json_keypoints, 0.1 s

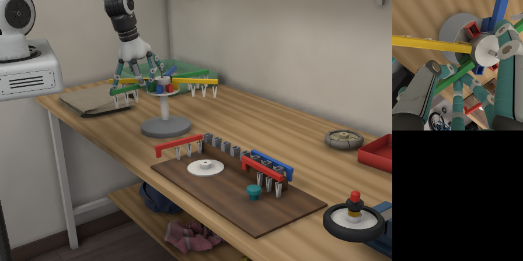R 438 227 956, 23 5 -97, 24 -97 1, 12, tips 0 -15 146, 89 -29 145, 8 11 146, -7 11 147, -100 -32 140. Base. Camera 73 -1281 1387, 31 88 -36, 94 -35 -5
{"arm": {"points": [410.4, 221.2, 1072.6, 433.9, 242.3, 955.7, 441.5, 211.4, 956.0], "thumb": [0.0, -14.7, 146.3], "index": [89.0, -28.9, 145.3], "middle": [7.7, 11.3, 146.2], "ring": [-7.2, 11.3, 146.6], "little": [-99.6, -32.3, 140.3]}, "base": [0.0, 0.0, 0.000]}

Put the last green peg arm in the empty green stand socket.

{"arm": {"points": [410.5, 221.3, 1077.6, 433.6, 243.5, 960.7, 441.8, 210.5, 961.0], "thumb": [0.0, -16.2, 145.2], "index": [88.9, -29.0, 145.4], "middle": [9.2, 12.8, 145.2], "ring": [-8.7, 12.5, 145.5], "little": [-99.4, -32.1, 140.7]}}
